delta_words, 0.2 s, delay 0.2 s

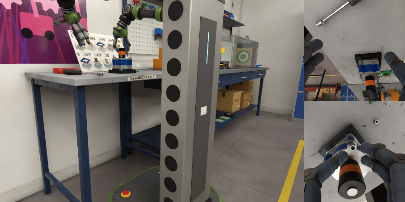R -184 -62 1238, 9 99 10, 96 -12 26, 19, tips 0 -19 146, 12 17 147, -12 17 147. L -345 -94 987, 32 93 20, -53 0 85, 96, tips 0 57 146, 12 -56 146, -12 -56 146. Base. Camera 918, 0 20 98, 100 -1 0

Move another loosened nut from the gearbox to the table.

R left 2 down 13 cw 15t500499500i500501500m500499499 L right 0 open 1t500500500i500500500m500500500 B500500500
